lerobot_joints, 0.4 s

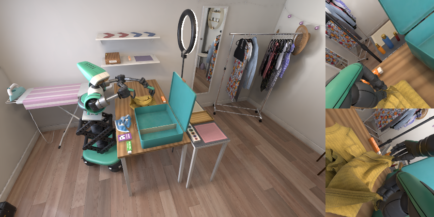R joints 121 3 -98 107 66 -99 88, 441 77 940, 11 -33 -94, 99 13 7, 0, tips 10 44 121, 20 53 125, 2 53 128, -13 47 121, -27 49 109. L joints 99 27 -78 79 57 -74 50, 675 75 941, 1 0 -100, -100 5 -1, 0, tips 17 -41 125, 24 -54 127, 8 -51 126, -13 -47 121, -28 -49 109. Torso joints 178. Base. Camera 339 -1525 1895, 23 78 -58, 96 -27 2
{"right_j1.pos": 120.8, "right_j2.pos": 3.1, "right_j3.pos": -98.1, "right_j4.pos": 106.5, "right_j5.pos": 66.2, "right_j6.pos": -99.3, "right_j7.pos": 87.8, "right_grip.pos": 0, "right_thumb_x.pos": 10.3, "right_thumb_y.pos": 43.9, "right_thumb_z.pos": 120.9, "right_index_x.pos": 20.3, "right_index_y.pos": 53.1, "right_index_z.pos": 124.8, "right_middle_x.pos": 1.8, "right_middle_y.pos": 52.6, "right_middle_z.pos": 127.9, "right_ring_x.pos": -12.9, "right_ring_y.pos": 47.0, "right_ring_z.pos": 121.3, "right_little_x.pos": -27.4, "right_little_y.pos": 49.2, "right_little_z.pos": 109.2, "left_j1.pos": 99.1, "left_j2.pos": 27.2, "left_j3.pos": -78.1, "left_j4.pos": 79.1, "left_j5.pos": 57.0, "left_j6.pos": -74.5, "left_j7.pos": 49.9, "left_grip.pos": 0, "left_thumb_x.pos": 16.5, "left_thumb_y.pos": -41.0, "left_thumb_z.pos": 124.6, "left_index_x.pos": 23.8, "left_index_y.pos": -53.6, "left_index_z.pos": 126.7, "left_middle_x.pos": 7.9, "left_middle_y.pos": -51.3, "left_middle_z.pos": 126.3, "left_ring_x.pos": -12.7, "left_ring_y.pos": -47.1, "left_ring_z.pos": 121.3, "left_little_x.pos": -27.8, "left_little_y.pos": -49.3, "left_little_z.pos": 109.3, "t1.pos": 177.9, "forward.pos": 0.0, "left.pos": 0.0, "turn_left.pos": 0.0}

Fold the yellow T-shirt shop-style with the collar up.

{"right_j1.pos": 118.6, "right_j2.pos": 5.9, "right_j3.pos": -104.4, "right_j4.pos": 111.0, "right_j5.pos": 63.0, "right_j6.pos": -98.8, "right_j7.pos": 91.7, "right_grip.pos": 0, "right_thumb_x.pos": 19.5, "right_thumb_y.pos": 73.8, "right_thumb_z.pos": 104.0, "right_index_x.pos": 19.5, "right_index_y.pos": 33.1, "right_index_z.pos": 115.0, "right_middle_x.pos": 5.7, "right_middle_y.pos": 34.9, "right_middle_z.pos": 117.9, "right_ring_x.pos": -12.9, "right_ring_y.pos": 47.0, "right_ring_z.pos": 121.3, "right_little_x.pos": -27.3, "right_little_y.pos": 49.1, "right_little_z.pos": 109.2, "left_j1.pos": 96.4, "left_j2.pos": 22.1, "left_j3.pos": -81.1, "left_j4.pos": 76.1, "left_j5.pos": 53.7, "left_j6.pos": -72.4, "left_j7.pos": 54.8, "left_grip.pos": 0, "left_thumb_x.pos": 20.2, "left_thumb_y.pos": -80.8, "left_thumb_z.pos": 101.6, "left_index_x.pos": 18.1, "left_index_y.pos": -26.9, "left_index_z.pos": 114.2, "left_middle_x.pos": 5.5, "left_middle_y.pos": -38.5, "left_middle_z.pos": 118.5, "left_ring_x.pos": -12.6, "left_ring_y.pos": -47.5, "left_ring_z.pos": 122.0, "left_little_x.pos": -27.8, "left_little_y.pos": -49.9, "left_little_z.pos": 109.2, "t1.pos": 178.4, "forward.pos": 0.1, "left.pos": 0.0, "turn_left.pos": 0.0}
